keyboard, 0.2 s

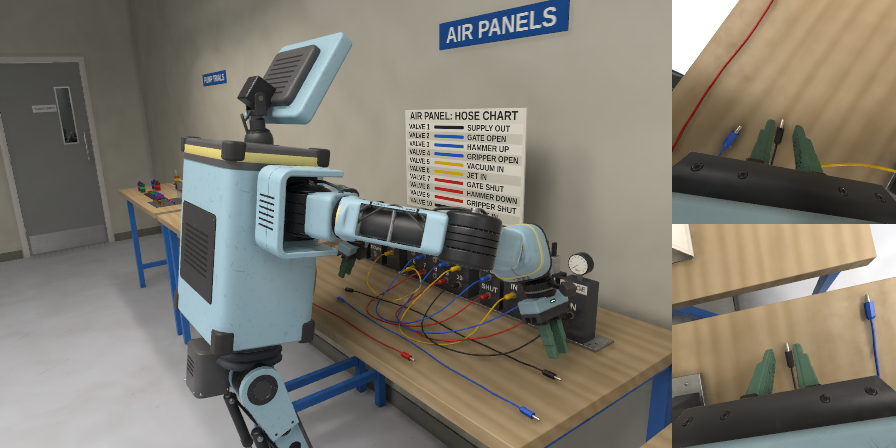R 449 551 980, 20 93 -32, -83 -1 -56, 26. L 0 555 1558, -30 93 23, 59 -1 81, 26. Base. Camera 1471, -1 24 97, 100 5 0

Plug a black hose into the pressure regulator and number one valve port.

R> f8 s2 e1 L> a3 f6 w1 q1
